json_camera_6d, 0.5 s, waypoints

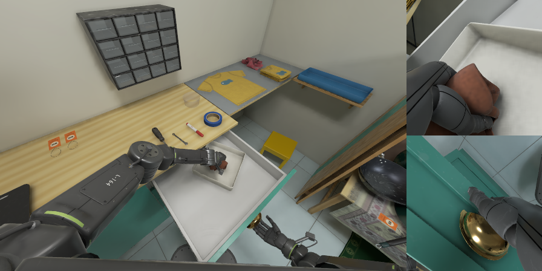R 239 341 604, -61 -71 35, -12 52 85, 0, tips 54 80 67, 19 67 88, 4 73 95, -11 66 89, -29 73 91. L 94 166 805, 0 66 75, -68 56 -48, 14, tips 14 -18 105, 18 -45 106, 3 -44 105, -11 -40 102, -24 -40 92. Base. Head 2 49. Camera 1497, 0 -66 -75
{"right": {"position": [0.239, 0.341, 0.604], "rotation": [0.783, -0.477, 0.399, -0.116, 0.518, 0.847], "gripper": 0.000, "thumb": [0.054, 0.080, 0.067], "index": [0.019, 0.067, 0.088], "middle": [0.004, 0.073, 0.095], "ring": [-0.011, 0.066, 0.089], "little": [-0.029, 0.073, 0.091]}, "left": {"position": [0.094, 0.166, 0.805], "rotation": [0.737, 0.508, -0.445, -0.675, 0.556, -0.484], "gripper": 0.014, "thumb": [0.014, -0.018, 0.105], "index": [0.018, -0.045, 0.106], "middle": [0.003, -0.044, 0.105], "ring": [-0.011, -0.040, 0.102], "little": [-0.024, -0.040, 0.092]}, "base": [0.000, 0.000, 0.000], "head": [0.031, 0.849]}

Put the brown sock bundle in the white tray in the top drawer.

{"right": {"position": [0.239, 0.341, 0.602], "rotation": [0.781, -0.471, 0.410, -0.120, 0.531, 0.839], "gripper": 0.000, "thumb": [0.054, 0.080, 0.067], "index": [0.019, 0.066, 0.088], "middle": [0.004, 0.073, 0.095], "ring": [-0.011, 0.066, 0.089], "little": [-0.028, 0.062, 0.093]}, "left": {"position": [0.093, 0.166, 0.805], "rotation": [0.733, 0.510, -0.451, -0.681, 0.551, -0.483], "gripper": 0.080, "thumb": [0.013, 0.010, 0.104], "index": [0.018, -0.086, 0.105], "middle": [0.004, -0.087, 0.106], "ring": [-0.013, -0.086, 0.104], "little": [-0.025, -0.083, 0.088]}, "base": [0.000, 0.000, -0.001], "head": [0.041, 0.845]}
